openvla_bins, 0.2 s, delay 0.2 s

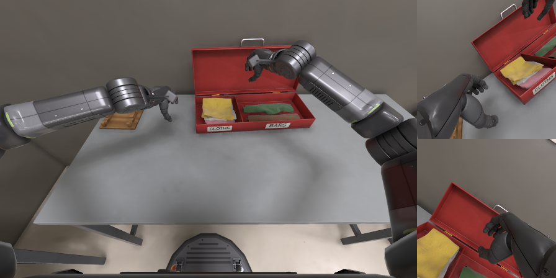R 163 -256 610, -18 24 95, -13 -97 22, 34, tips 15 24 124, 21 72 125, 4 73 125, -13 73 121, -28 75 109. L -137 -111 588, 17 44 88, -13 90 -42, 67, tips 15 -6 124, 21 -88 125, 4 -88 125, -13 -88 122, -28 -90 109. Base. Head 0 49. Camera 1398, 0 -64 -77

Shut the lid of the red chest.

132 105 123 143 134 132 82 128 127 128 128 127 128 128 127 128 128 127 128 128 127 128 102 140 120 133 125 132 209 128 131 128 128 126 128 128 126 128 128 127 128 128 126 127 128 128 128 128 128
